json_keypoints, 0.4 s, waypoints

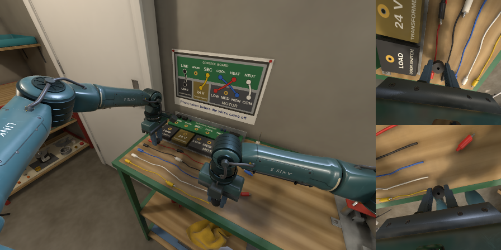R 375 -12 37, 0 0 -100, -29 -96 0, 28. L 594 265 37, 0 1 -100, -96 28 1, 28. Base. Head 12 36. Camera 115 19 494, 79 18 -58, 22 -98 0
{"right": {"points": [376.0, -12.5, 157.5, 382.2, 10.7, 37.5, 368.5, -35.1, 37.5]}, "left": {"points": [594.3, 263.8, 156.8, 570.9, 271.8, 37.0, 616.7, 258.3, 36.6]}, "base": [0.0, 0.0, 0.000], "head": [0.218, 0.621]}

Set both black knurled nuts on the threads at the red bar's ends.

{"right": {"points": [374.5, -11.9, 250.0, 376.5, -2.2, 130.0, 370.7, -21.4, 130.1]}, "left": {"points": [595.1, 264.2, 245.9, 584.7, 268.2, 126.0, 603.9, 262.6, 125.8]}, "base": [0.0, -0.1, 0.000], "head": [0.215, 0.621]}
